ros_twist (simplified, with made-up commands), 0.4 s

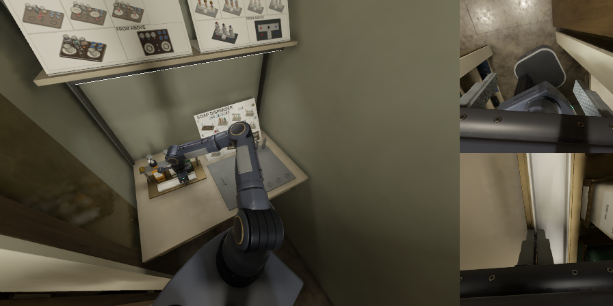R 521 -204 35, 0 0 -100, 93 -36 0, 2. L 169 385 390, 0 0 -100, 82 -57 0, 110. Base. Head -45 48. Camera 27 -56 779, 47 -47 -75, -71 -70 0

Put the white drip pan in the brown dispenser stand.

right_twist: {linear: {x: 0.000, y: 0.000, z: -0.001}, angular: {x: 0.01, y: 0.02, z: 0.00}}
right_gripper: {position: 0.014}
left_twist: {linear: {x: 0.000, y: 0.000, z: 0.000}, angular: {x: 0.00, y: 0.00, z: 0.00}}
left_gripper: {position: 0.110}
cmd_vel: {linear: {x: 0.000, y: 0.000}, angular: {z: 0.000}}
head: {pan: 0.00, tilt: 0.00}
